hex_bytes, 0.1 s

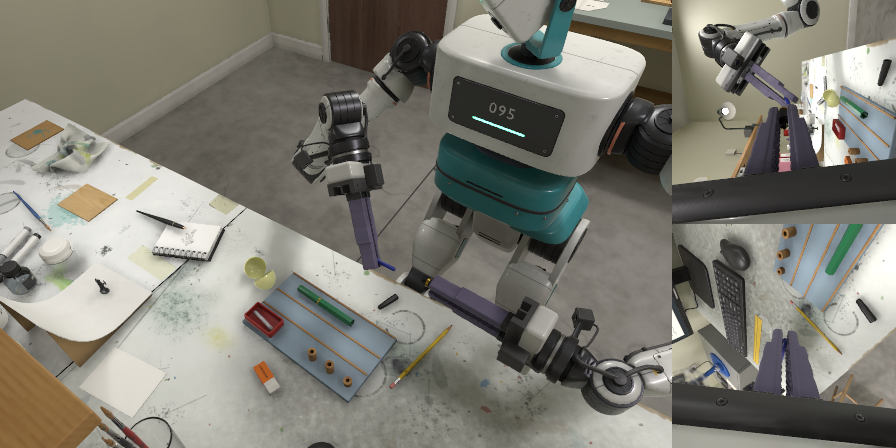R 36 617 501, 17 69 -70, 39 60 69, 6. L 138 608 436, -77 1 64, 8 99 9, 11. Base. Camera 790, -3 72 69, 100 4 0

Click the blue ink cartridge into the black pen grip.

797810832802801854FFF800800800800800800FFB800800800
